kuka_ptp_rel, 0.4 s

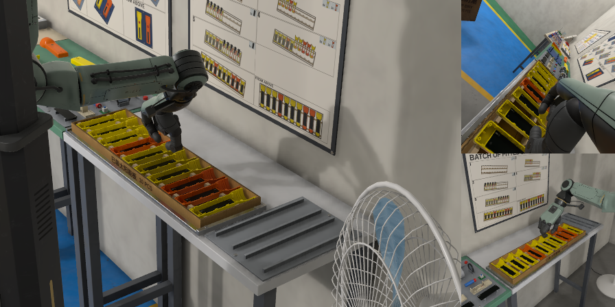R joints 45 -11 101 39 -90 -107, 378 -119 69, 16 -9 -98, 52 85 1, 16, tips 23 31 129, 23 81 131, 8 52 89, -13 49 79. Torso joints 829. Base. Camera -1048 -806 870, 83 31 -46, 36 -93 2

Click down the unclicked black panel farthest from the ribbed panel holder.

PTP_REL {A1 -0.22, A2 1.12, A3 0.27, A4 -0.79, A5 -3.19, A6 2.85}
GRIP(15.6)
